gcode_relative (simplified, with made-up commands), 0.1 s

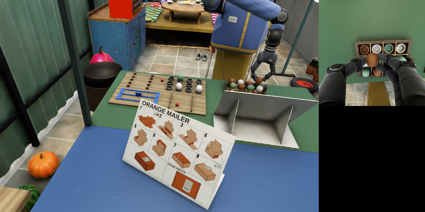R 616 240 979, 0 0 -100, 13 -99 0, 28, tips 0 -26 176, 15 26 179, -15 23 178. Base. Camera 1977 146 1604, -75 -32 -59, -42 91 3

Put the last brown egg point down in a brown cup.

G91 G1 X-1.8 Y11.2 Z-6.5 A-0.1 B0.0 C0.4 S13.6
